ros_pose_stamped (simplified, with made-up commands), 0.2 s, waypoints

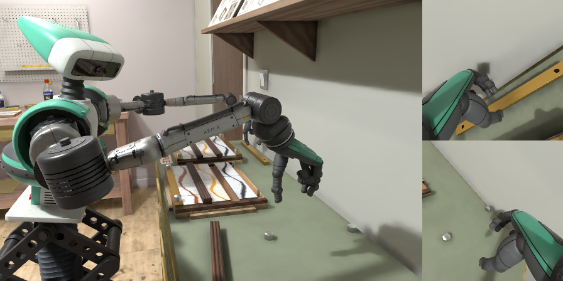R 559 -421 170, 0 0 -100, 96 28 0, 65, tips 15 7 124, 24 86 125, 6 87 125, -10 41 66, -21 39 59. L 740 348 72, -1 0 -100, -100 2 1, 36, tips 15 -21 125, 23 -71 125, 6 -72 125, -10 -40 66, -22 -39 60. Base. Camera 247 -1042 463, 20 95 -25, 98 -21 -2
right_pose: {position: {x: 0.5588, y: -0.4211, z: 0.1698}, orientation: {x: -0.601, y: -0.799, z: 0.000, w: 0.003}}
right_gripper: {position: 0.0646}
right_thumb: {thumb_x: 0.0149, thumb_y: 0.0068, thumb_z: 0.1244}
right_index: {index_x: 0.0241, index_y: 0.0861, index_z: 0.1254}
right_middle: {middle_x: 0.0064, middle_y: 0.0868, middle_z: 0.1253}
right_ring: {ring_x: -0.0100, ring_y: 0.0405, ring_z: 0.0657}
right_little: {little_x: -0.0213, little_y: 0.0391, little_z: 0.0594}
left_pose: {position: {x: 0.7397, y: 0.3482, z: 0.0721}, orientation: {x: 0.702, y: -0.713, z: -0.002, w: 0.005}}
left_gripper: {position: 0.0357}
left_thumb: {thumb_x: 0.0152, thumb_y: -0.0208, thumb_z: 0.1245}
left_index: {index_x: 0.0234, index_y: -0.0714, index_z: 0.1254}
left_middle: {middle_x: 0.0062, middle_y: -0.0715, middle_z: 0.1251}
left_ring: {ring_x: -0.0097, ring_y: -0.0400, ring_z: 0.0658}
left_little: {little_x: -0.0215, little_y: -0.0392, little_z: 0.0596}
base: {forward: 0.0000, left: 0.0000, turn_left: 0.000}

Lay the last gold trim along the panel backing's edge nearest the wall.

right_pose: {position: {x: 0.5584, y: -0.4209, z: 0.1701}, orientation: {x: -0.601, y: -0.799, z: -0.001, w: 0.003}}
right_gripper: {position: 0.0649}
right_thumb: {thumb_x: 0.0149, thumb_y: 0.0074, thumb_z: 0.1243}
right_index: {index_x: 0.0240, index_y: 0.0862, index_z: 0.1254}
right_middle: {middle_x: 0.0064, middle_y: 0.0863, middle_z: 0.1253}
right_ring: {ring_x: -0.0100, ring_y: 0.0407, ring_z: 0.0652}
right_little: {little_x: -0.0214, little_y: 0.0395, little_z: 0.0590}
left_pose: {position: {x: 0.7395, y: 0.3481, z: 0.0727}, orientation: {x: 0.701, y: -0.713, z: -0.001, w: 0.004}}
left_gripper: {position: 0.0258}
left_thumb: {thumb_x: 0.0151, thumb_y: -0.0251, thumb_z: 0.1235}
left_index: {index_x: 0.0239, index_y: -0.0687, index_z: 0.1249}
left_middle: {middle_x: 0.0062, middle_y: -0.0682, middle_z: 0.1246}
left_ring: {ring_x: -0.0098, ring_y: -0.0401, ring_z: 0.0655}
left_little: {little_x: -0.0210, little_y: -0.0384, little_z: 0.0589}
